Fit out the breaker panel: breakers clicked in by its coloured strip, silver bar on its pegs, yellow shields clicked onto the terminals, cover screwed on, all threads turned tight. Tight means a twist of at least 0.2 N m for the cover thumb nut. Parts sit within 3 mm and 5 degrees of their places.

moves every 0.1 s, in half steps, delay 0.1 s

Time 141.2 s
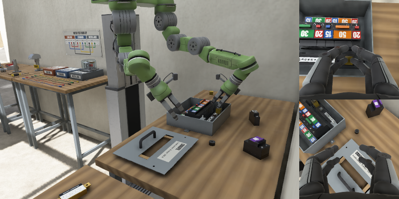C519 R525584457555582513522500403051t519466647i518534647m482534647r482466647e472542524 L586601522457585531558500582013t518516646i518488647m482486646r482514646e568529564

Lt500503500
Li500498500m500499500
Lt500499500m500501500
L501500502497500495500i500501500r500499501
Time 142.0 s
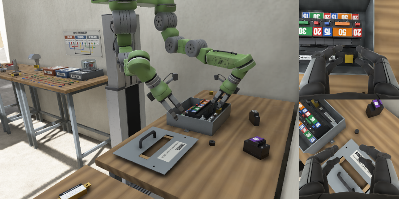C519 R525584457555582513522500403051t519466647i518534647m482534647r482466647e472542524 L586602522464590526558500582033t518524647i518476647m482476646r482524647e564534568

L499520503
L500516500
hold
L501500502499500498500
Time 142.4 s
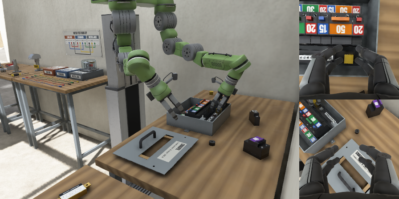C519 R524584458555582513522500403051t519466647i518534647m482534647r482466647e472542524 L587606522469593522558500582032t518523647i518476647m482476646r482524647e561539571

hold
Lt500499500i500502499r500499500
Lt500495500i500506499m500504500r500495500
hold
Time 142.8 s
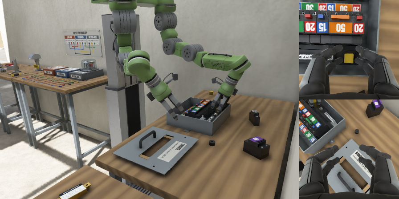C519 R524584457555582513522500403051t519466647i518534647m482534647r482466647e472542524 L587606522470593522558500582031t518523647i518476647m482476646r482524647e561539571

Lt500495500i500505500m500504500r500495500
Lt500496500i500504500m500504500r500495500
Lt500497500i500503500m500501500
Lt500495498i500507498m500508498r500492497
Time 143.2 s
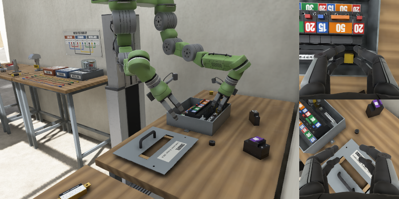C519 R525584457555582513522500403051t519466647i518534647m482534647r482466647e472542524 L587606522470593522558500582019t518517647i518482646m482480646r482519647e561539571

Lt500488494i500518492m500520492r500480491
Lt500482491i500526486m500530486r500470485
Lt500487494i500519490m500528487r500473487
Lt500493497i500510495m500525489r500475488
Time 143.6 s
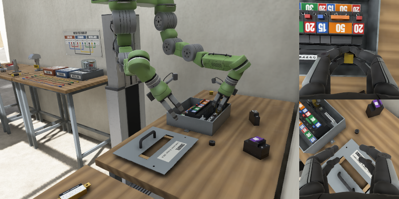C519 R525584457555582513522500403051t519466647i518534647m482534647r482466647e472542524 L587606522470593522558500582000t518507642i518496641m482481646r482517646e561539571

L499496503t500501500i500501500m500515494r500484494
Lt500508502i500491503m500505498r500495498
L499494503t500509503i500489504m500503499r500497499
Lt500506502i500491503m500504498r500496498
L499494503t500494498i500507497m500516494r500484493
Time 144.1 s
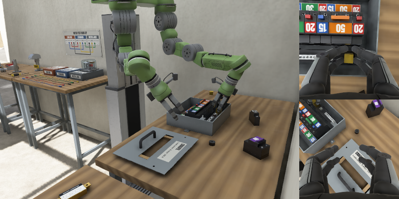C519 R525584457555582513522500403051t519466647i518534647m482534647r482466647e472542524 L587606522470593522558500582011t518515645i518488644m482480646r482518646e561539571

Lt500482491i500524487m500531485r500469484
Lt500473485i500536476m500543473r500457472
Lt500481489i500526483m500541475r500459474
Lt500488493i500517490m500535481r500466481
L499496503t500493495i500511493m500530485r500471485
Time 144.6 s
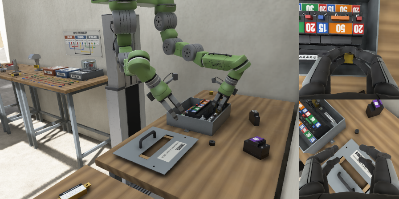C519 R525584457555582513522500403051t519466647i518534647m482534647r482466647e472542524 L587606522470593522558500582000t518507642i518497640m482482646r482516646e561539571

L499498503t500506501i500495502m500513495r500488495
Lt500518504i500478506m500497500r500505500
Lt500521505i500474507m500492501r500510501
L499496503t500515504i500480505m500492501r500510501
L499494503t500506501
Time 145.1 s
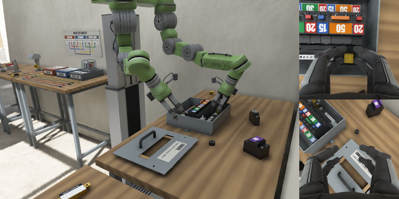C519 R524584457555582513522500403051t519466647i518534647m482534647r482466647e472542524 L587605522470593522558500582025t518522645i518481645m482479646r482520646e561539571

L499482503i500498500m500498500r500502500
L498468504t500499500
L498452504e502476499
Re502500499 L498442504i500501500e502468499
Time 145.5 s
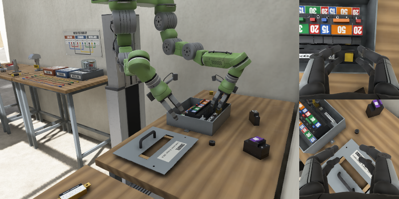C519 R525584457555582513522500403051t519466647i518534647m482534647r482466647e472542524 L587602522470593521558500582040t518528646i518473647m482474647r482527647e561536571

L499440503
L500446504
L499456503t500499500i500501500
L499464503
